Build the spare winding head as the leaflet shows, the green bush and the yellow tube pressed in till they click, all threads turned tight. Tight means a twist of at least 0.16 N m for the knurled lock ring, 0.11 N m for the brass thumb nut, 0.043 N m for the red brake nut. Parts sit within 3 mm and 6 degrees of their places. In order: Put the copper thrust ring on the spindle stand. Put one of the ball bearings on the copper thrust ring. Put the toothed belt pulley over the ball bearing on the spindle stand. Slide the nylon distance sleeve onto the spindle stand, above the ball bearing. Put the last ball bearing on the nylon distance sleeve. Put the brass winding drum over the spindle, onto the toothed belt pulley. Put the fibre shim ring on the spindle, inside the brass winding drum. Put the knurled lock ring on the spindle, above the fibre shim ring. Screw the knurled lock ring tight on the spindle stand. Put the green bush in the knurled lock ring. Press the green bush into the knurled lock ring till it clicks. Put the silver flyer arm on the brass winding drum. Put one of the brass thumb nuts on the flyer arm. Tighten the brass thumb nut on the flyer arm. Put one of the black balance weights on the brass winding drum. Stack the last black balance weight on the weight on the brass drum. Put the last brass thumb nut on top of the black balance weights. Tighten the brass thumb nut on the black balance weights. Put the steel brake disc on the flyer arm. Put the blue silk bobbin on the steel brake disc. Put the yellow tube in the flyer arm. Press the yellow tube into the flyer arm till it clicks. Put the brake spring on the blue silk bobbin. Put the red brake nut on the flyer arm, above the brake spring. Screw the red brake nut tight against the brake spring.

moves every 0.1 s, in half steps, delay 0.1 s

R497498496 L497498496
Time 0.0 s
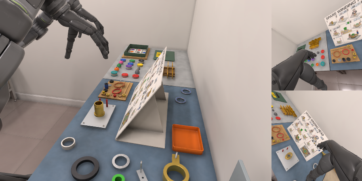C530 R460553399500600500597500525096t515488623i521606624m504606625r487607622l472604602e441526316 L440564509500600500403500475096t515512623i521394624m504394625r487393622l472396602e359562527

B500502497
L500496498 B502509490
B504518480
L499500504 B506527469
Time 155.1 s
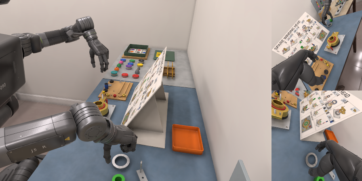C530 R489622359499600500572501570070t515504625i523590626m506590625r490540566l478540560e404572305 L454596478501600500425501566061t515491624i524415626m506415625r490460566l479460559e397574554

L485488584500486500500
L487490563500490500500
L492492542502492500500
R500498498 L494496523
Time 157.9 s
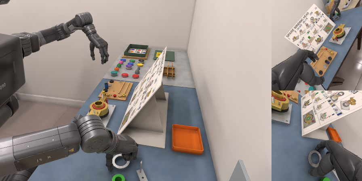C530 R490630359500600500571500570070t515504625i523590626m506590625r490540566l478540560e405576306 L451594496500600500419500558061t515491624i524415626m506415625r490460566l479460559e380573561

Rt500504500i500497500m500495500
Rt500504500i500496500m501495500
Rt500504500m501495500
Rt500504500i500496500m500495500
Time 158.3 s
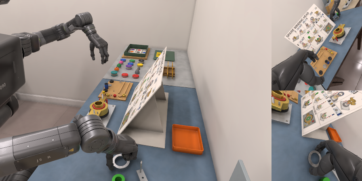C530 R490630359500600500571500570061t515509625i523586626m506584626r490540566l478540560e405576306 L451594496500600500419500558061t515491624i524415626m506415625r490460566l479460559e380573561

Rt500499500i500496500m500500499
Ri500496500m500501500
Ri500496500
Rt500504500i500499500m500498500
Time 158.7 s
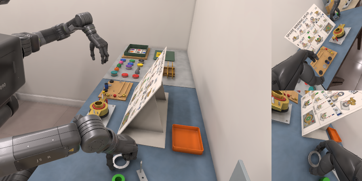C530 R490630359500600500571500570058t515509625i523581626m506582625r490540566l478540560e405576306 L451594496500600500419500558061t515491624i524415626m506415625r490460566l479460559e380573561

Rt500509499i500497499m500495499r500500498l501500498
Rt500514499i500495499m500493499r500500497
Ri500494499r500500497l501500497
Rt501514499i499492500m500492499r500500497
Rr500500497l500500498
Rr500500497l500500498
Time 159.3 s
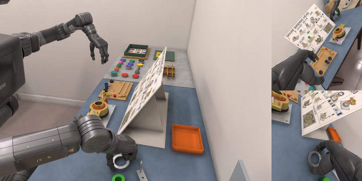C530 R490630359500600500571500570054t515511624i524580625m507580625r490540563l479540557e405576306 L451594496500600500419500558061t515491624i524415626m506415625r490460566l479460559e380573561

Rr500500497l500500498
hold
R498492500r500501497l500501498
R498486500
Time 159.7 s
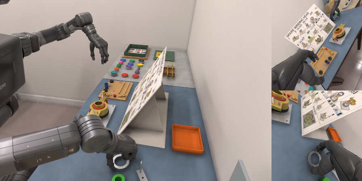C530 R490630359500600500571500570054t515511625i523580626m507580625r490540559l479540554e405576306 L451594496500600500419500558061t515491624i524415626m506415625r490460566l479460559e380573561

R498478500
R498472500r499501499l500501498
R496462503
R497454505e500478500
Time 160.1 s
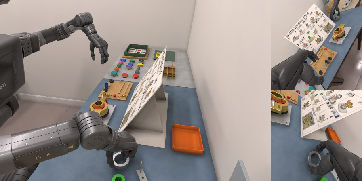C530 R490627359500600500571500570054t515511625i523580626m507580625r490541557l478541552e405575306 L451594496500600500419500558061t515491624i524415626m506415625r490460566l479460559e380573561

R495446507r500502499
R493440507
R491432516500498500500
R488430525
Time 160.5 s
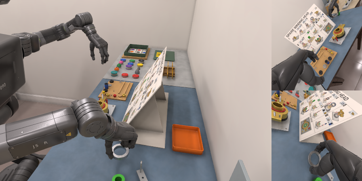C530 R489617360500600500571500570054t515511625i523580626m507580625r490543556l478542551e405571306 L451594496500600500419500558061t515491624i524415626m506415625r490460566l479460559e380573561

R478436545500496500500
R469450563500494500500e510474510
R460468583500492500500e515474516
R456482594500492500500
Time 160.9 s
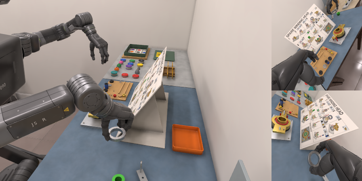C530 R485605369500600500569500572054t515511625i523580626m507580625r490543556l478542551e406566307 L451594496500600500418500558061t515491624i524415626m506415625r490460566l479460559e380573561

R453492598500492500500
R455496596500492500500
R454498594500492500500
R456500590502492500500e531488533
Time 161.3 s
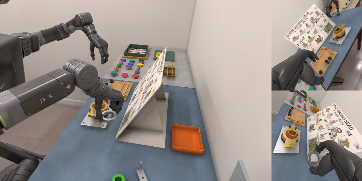C530 R477603388500600499565501576054t515511625i523580626m507580625r490543556l478542551e411563312 L451594496500600500419500558061t515491624i524415626m506415625r490460566l479460559e380573561

R459502585502492500500e531484537
R464506578500494500500
R466508569500494500500
R469510561
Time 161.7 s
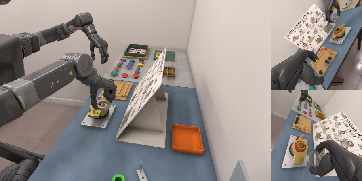C530 R469604406500600499561500579054t515511625i523580626m507580625r490543556l478542551e417560318 L451594496500600500418500558061t515491624i524415626m506415625r490460566l479460559e380573561

R473510552502496500500
R476512545502496500500
R480514536500496500500
R485516527
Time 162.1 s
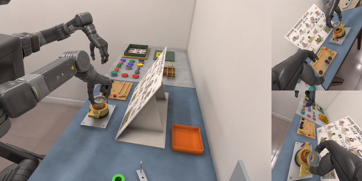C530 R463606418500600500558500581054t515511625i523580626m507580625r490543556l478542551e422560325 L451594496500600500419500558061t515491624i524415626m506415625r490460566l479460559e380573561

R489514518
R493512507502498500500
R496506503
R498502498
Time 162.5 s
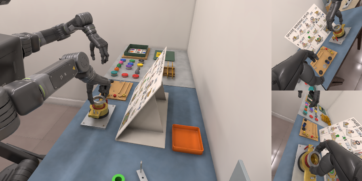C530 R461610423500600500557500582054t515511625i523580626m507580625r490543556l478542551e424561328 L451594496500600500418500558061t515491624i524415626m506415625r490460566l479460559e380573561

hold
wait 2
Rt502514499
hold
R499498496
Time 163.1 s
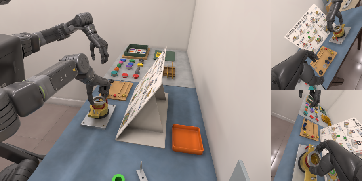C530 R461610423500600500557500582054t515511625i523580626m507580625r490543556l478542551e424562328 L451594496500600500419500558061t515491624i524415626m506415625r490460566l479460559e380573561

hold
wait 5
R498498498
R498500498
R498504500
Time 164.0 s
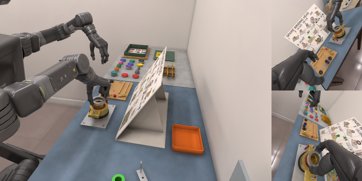C530 R462611423500600500557500582054t516511625i523580626m507580625r490543556l478542551e424562327 L451594496500600500418500558061t515491624i524415626m506415625r490460566l479460559e380573561

R498506500
R498508498e500498502
R498510498
R498508498t500514499
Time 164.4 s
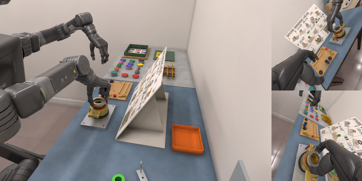C530 R461612423500600500557500582054t516511625i523580626m507580625r490543556l478542551e424563328 L451594496500600500418500558061t515491624i524415626m506415625r490460566l479460559e380573561

R498510498
R500506498
hold
R498498498
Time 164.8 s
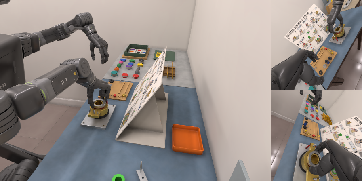C530 R462614423500600500557500582054t516511625i523579626m507580625r490543556l478542551e424563328 L451594496500600500419500558061t515491624i524415626m506415625r490460566l479460559e380573561

hold
hold
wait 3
R498498498500528500500
R497498496500558500500
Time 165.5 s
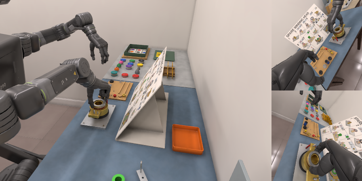C530 R462614423500600500558500581054t516511625i523579626m507580625r490543556l478542551e424563328 L451594496500600500419500558061t515491624i524415626m506415625r490460566l479460559e380573561

R498498498498584500500e518500529
R498498498500600500500
R498498498500610500500
R498500498500614500500e536476595
